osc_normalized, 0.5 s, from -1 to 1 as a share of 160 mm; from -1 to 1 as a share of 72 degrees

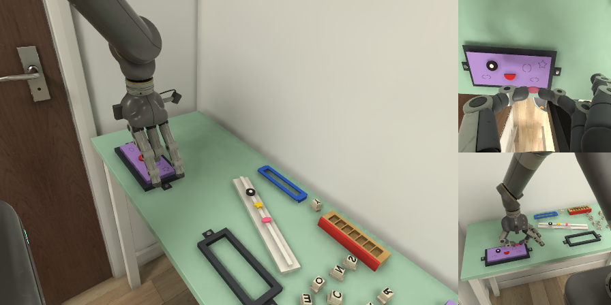R 446 283 74, 0 0 -100, 0 -100 0, 16, tips 0 -23 158, 30 111 167, 0 17 160, -30 111 168. Camera 206 -307 509, 55 62 -56, 78 -62 7

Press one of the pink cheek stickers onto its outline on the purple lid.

[-0.001, -0.005, -0.089, 0.000, 0.000, -0.003, 0.98, 0.000, 0.000, 0.000, 0.000, 0.000, 0.000, 0.000, 0.000, 0.000, 0.000, 0.000, 0.000]
